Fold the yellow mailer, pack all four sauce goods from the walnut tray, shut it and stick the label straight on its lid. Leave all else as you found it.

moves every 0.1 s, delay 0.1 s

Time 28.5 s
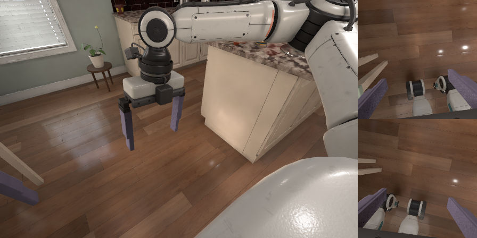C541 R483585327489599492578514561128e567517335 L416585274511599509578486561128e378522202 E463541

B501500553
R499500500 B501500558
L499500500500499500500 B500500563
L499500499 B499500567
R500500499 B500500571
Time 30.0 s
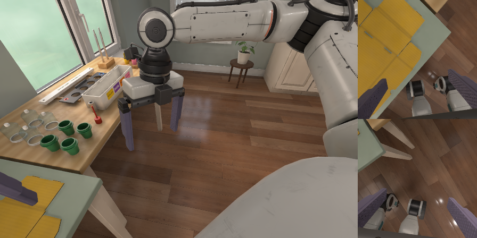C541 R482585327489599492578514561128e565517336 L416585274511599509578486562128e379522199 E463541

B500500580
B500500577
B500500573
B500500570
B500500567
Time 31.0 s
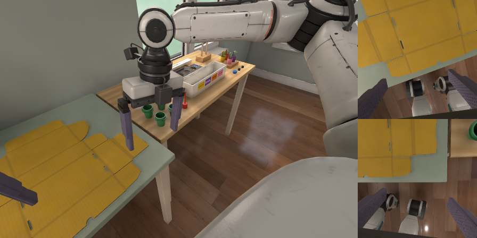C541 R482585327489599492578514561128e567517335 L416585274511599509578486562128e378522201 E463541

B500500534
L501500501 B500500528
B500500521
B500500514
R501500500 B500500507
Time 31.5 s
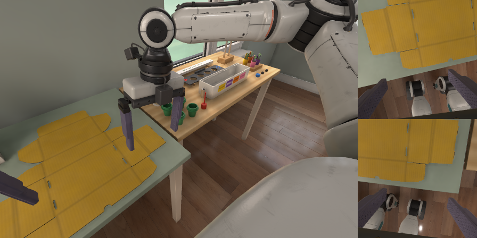C541 R483585327489599492578514561128e565517336 L416585274511599509578486562128e379522199 E463541

hold
hold
L500500500500501500500
hold
hold
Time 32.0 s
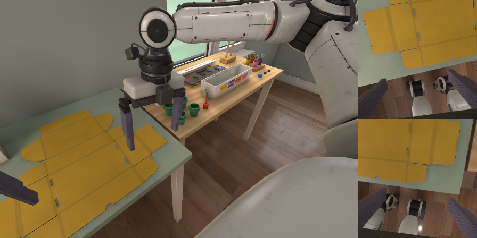C541 R483585327489599492578514561128e565517336 L416585274511599509578486561128e379522200 E463541

E502500
E518504
E547512
E581520
E608527
E622530
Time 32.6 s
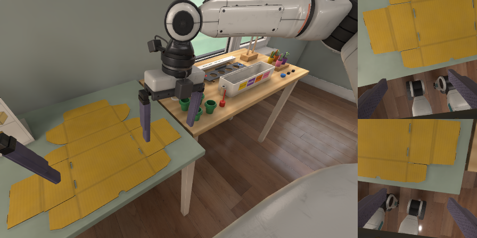C544 R498584329488599494587514548128e581517325 L424584288512599507587486548128e375521220 E473544

E620530
E600525
E567517
hold
hold
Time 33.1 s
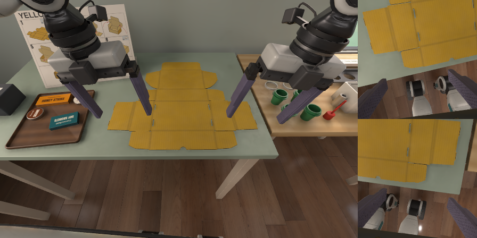C552 R553581314486599502599514491128e619514264 L468581322514599499599486490128e390519294 E507552

hold
hold
hold
hold
R483514519500499503460 L494508497500499502460
R466527538500499506460 L488517494500499504460
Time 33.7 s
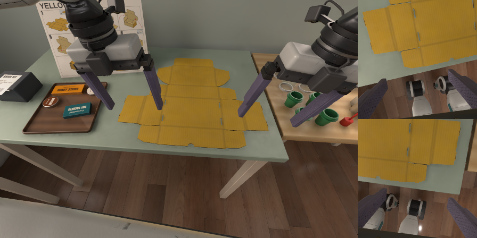C553 R555581312486599502598514488128e620514260 L471581323514599499598486487128e392519297 E508553

R459534546500499506460 L485521494500499504460
R459533546501499507500e468517537 L486520493500498504500
R459532545502499507460 L487519493501498505500
R460532545502499507460 L487519493501499505460
R460534545502499507460 L486520493500499504460
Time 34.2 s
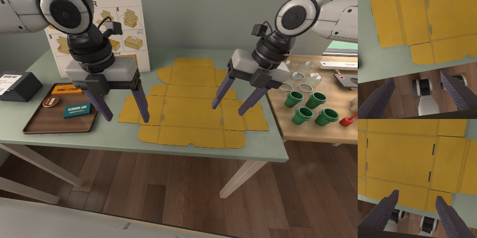C553 R535598335475597501596525490068e604523281 L464591320506600500599494490088e389522296 E508553

R462535542502499507460 L487523494500498504460
R474538529502499504472 L491530496500499503460
R488539514502500502500e483522507 L496534498500500502472e501510503
R497532505 L499527499
R500521500 L500517499
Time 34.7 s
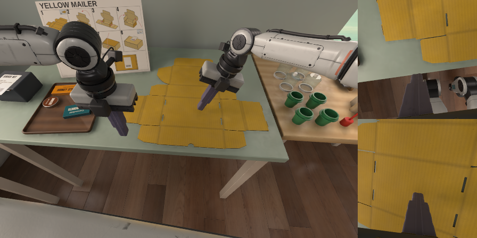C553 R520619352466594502594534492000e586540292 L458607317500600500600500492000e388528296 E508553

R499510490 L500509500
R499508479 L500506501
R498508471 L501504501
R498508468 L500503500
R498508468e514495493 L500503500
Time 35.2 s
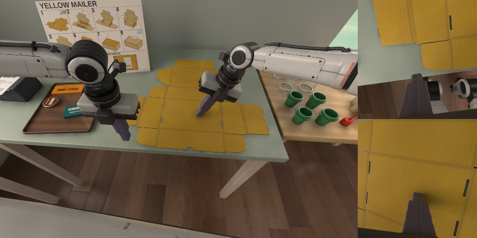C553 R519621346466594505593535493000e593538289 L459612317500600500600500492000e388529296 E508553

R499509470e510495495 L500504500
L500505500
R501510493 L500506501
hold
hold
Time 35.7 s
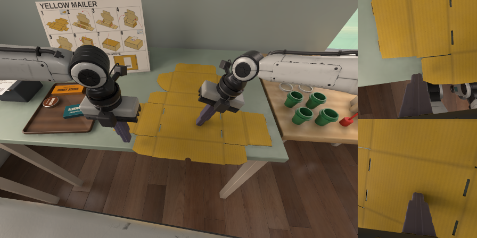C552 R518622338465594504593535492000e595537288 L458614317500600500600500492000e388530297 E508553

hold
L500500500
L500502501
L498511507500502500500
L496521512500504500500
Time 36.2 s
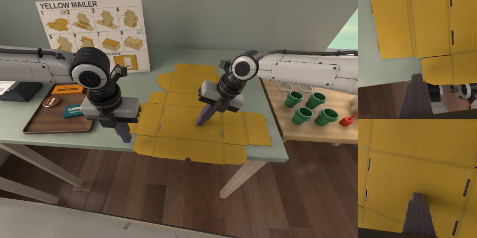C552 R518622338465594504593535492000e595537288 L458616318500600500600500491000e389531297 E508553

L498521509
L502516503
L506509500
L509503500
L509502500
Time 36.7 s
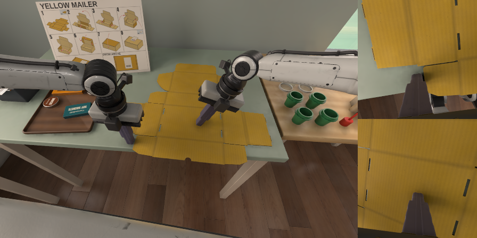C552 R518622338466594504593535492000e595537288 L459623320499600500599501488000e390534299 E508553

L506500500500500498500
L505495500499500493500
L506489500498500488500
L506489500498500481500
L507492500498500476500e469505465
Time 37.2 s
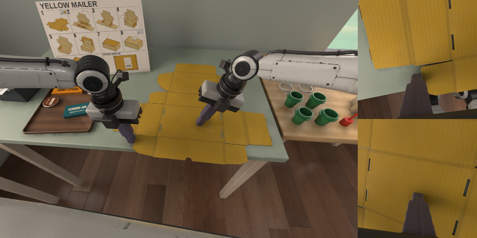C552 R518622338466594504594535492000e595537288 L460620320514599498598486488000e384535293 E508553

L510494500497500474500
L515494500497500475500
L521489500499500483500
L527483499500500492500
L533483498501500502500
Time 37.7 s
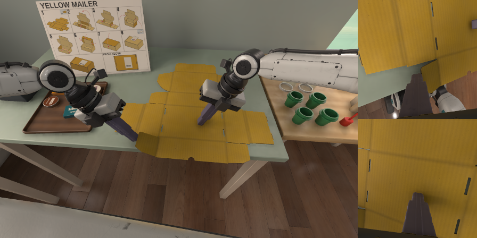C552 R519621339466594504594534492000e596536288 L466615319545589495588454490000e375538282 E509553

L531487497501500510500
L530493497502500514500
L531501497502500516500e547484543
L529511497501500514500e551488539
L526519498501500513500
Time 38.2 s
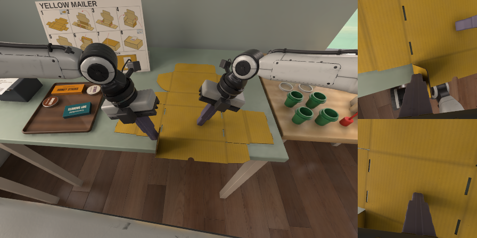C552 R519621338466594504594534492000e595537288 L483612317525597497596475488000e391532299 E508553

L519523499502500513500
L512523499502500514500
L506514499501500509500
L502505500
hold
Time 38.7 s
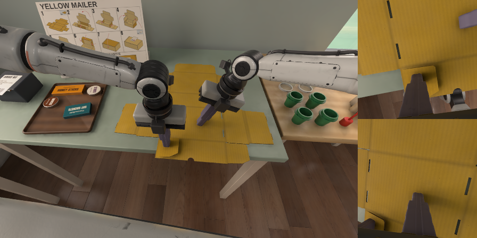C552 R519622338466594504594534492000e595537288 L490621317504600500599496488000e415532312 E508553

hold
L493484501499499498500
L483468501499498498500
L468472503500498502500
L459486508500499506500e476488487
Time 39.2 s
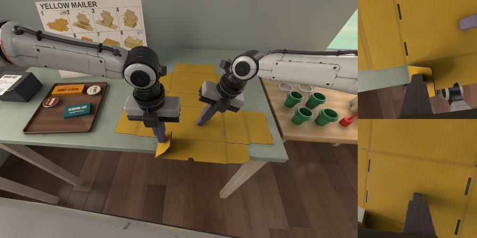C552 R519622338466594504594534492000e595537288 L485612317505600500599495490000e410529310 E508553

L465497528e484495491
L477503550500500502500e496502498
L484507563e506506504
L487507567e514507508
L488506568
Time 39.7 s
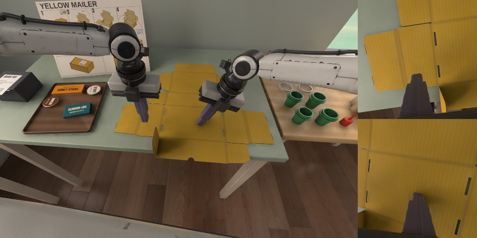C552 R519622338466594504594534492000e595537288 L470612339500600500600500491000e404527307 E508553

L488507568
L489510565
L491513559
L495520538
L501526515e516512505
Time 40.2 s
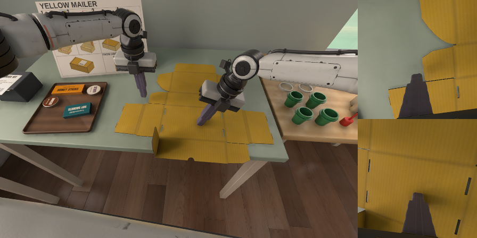C552 R519622338466594504594534492000e595536288 L464618373500600499600500491000e421536314 E508553

L507520503
L511508500
L509502500
L506501500500501499500
L505495500500501494500
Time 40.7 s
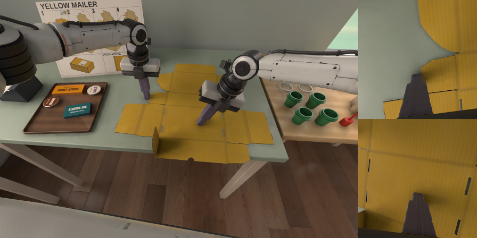C552 R519622338466594504594534492000e595537288 L467623373499600500600501491000e424538315 E508553

L506489500499500489500
L507489500498500482500
L508493500498500477500
R497509497 L511496499498500474500
L516495499498501474500
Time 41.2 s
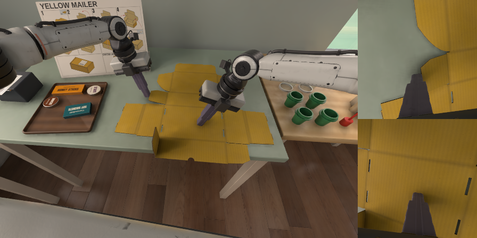C552 R519622338466594504594534492000e595537288 L468619373527596498596473491000e414540312 E508553

L522490498498501481500
L529486497
L536485495500501501500e514488508
L531486498501500510500
L530492498501500514500
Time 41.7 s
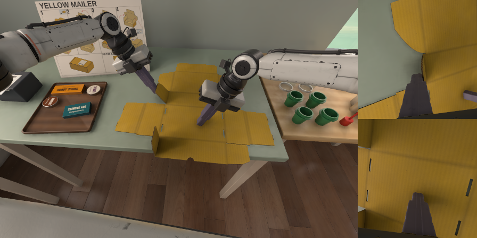C552 R519621338466594504594534492000e595536288 L479611372542590496590457491000e411542311 E508553

L531501498501500516500
L529511498501500515500
L526519498501500513500
L519524499501499513500
L513525500501500514500
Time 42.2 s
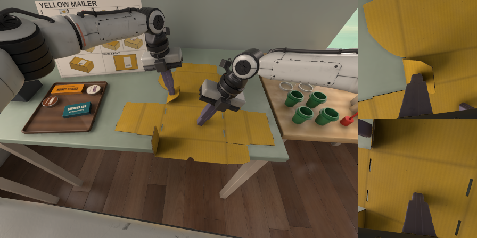C552 R519621338466594504594534492000e595536288 L495616370514599499599486491000e437538316 E508553

L507516500501500510500
L503506501
hold
hold
R497497498 L493486502500502498500
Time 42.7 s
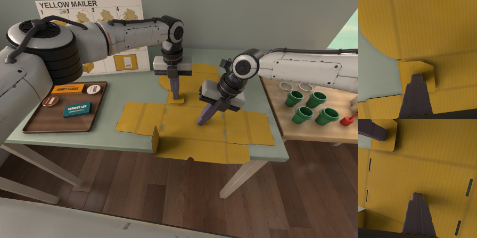C552 R519621338466594504594534492000e595536288 L497620370504600500600496491000e445539316 E508553

R497486498 L483472504500503497500
R498486499 L468471506500501501500e476479500
R502493500 L461481503501502506500
R512497505500500498500 L470492496503509503500
R522496511499500496500 L483500488504517497500
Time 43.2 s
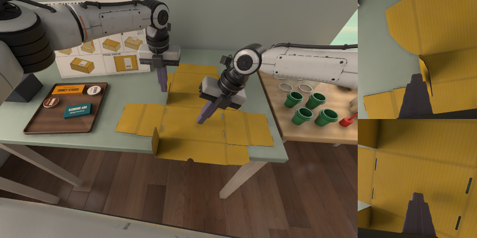C553 R519618338466594503594534492000e596535287 L484610372501600501599499486000e435533316 E508553

R529493515499501494500 L495501482505523493500
R533492517499501493500 L502501479506526492500
R535492518500501493500 L504501478506527492500e466501490
R534492518500500493500 L505501478506528492500e471501490
R533494517500500493500e496492502 L509502481506528492500e477506491
